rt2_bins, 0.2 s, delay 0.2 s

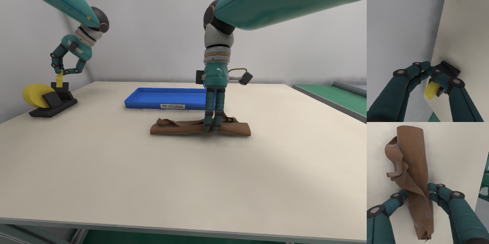R 459 89 34, -31 -11 -94, -89 -32 33, 41, tips 0 -50 145, 12 7 147, -12 9 148. L 439 683 121, -49 57 -66, 35 -56 -75, 0, tips 0 6 146, 12 -3 147, -12 -4 147. Base. Head 26 34. Camera 186 38 224, 74 36 -56, 43 -90 0

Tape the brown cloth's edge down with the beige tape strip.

0 128 128 128 128 128 128 203 128 128 128 128 128 128 128 128 128 124 127 130 140 115 137 255 128 128 128 128 128 128 128 128 128 128 128 128 128 128
